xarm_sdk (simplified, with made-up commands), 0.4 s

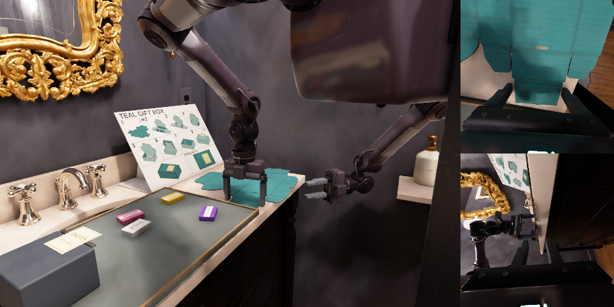R 415 -206 1, 18 98 0, 0 0 -100, 35. L 439 27 12, 0 0 -100, -80 -59 0, 102. Base. Camera -221 409 344, 86 -44 -24, -46 -89 -3
right.set_servo_cartesian([415.3, -205.9, 1.1, -90.0, -0.2, -10.3])
right.set_gripper_position(269)
left.set_servo_cartesian([438.6, 27.1, 12.0, 180.0, 0.0, -53.5])
left.set_gripper_position(788)
base.move(0.0, 0.0, 0.0)

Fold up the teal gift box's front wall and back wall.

right.set_servo_cartesian([416.1, -204.9, 0.8, -90.1, -0.2, -10.3])
left.set_servo_cartesian([437.7, 27.1, 11.7, 180.0, 0.1, -53.7])
left.set_gripper_position(725)
base.move(-0.2, 0.0, 0.0)
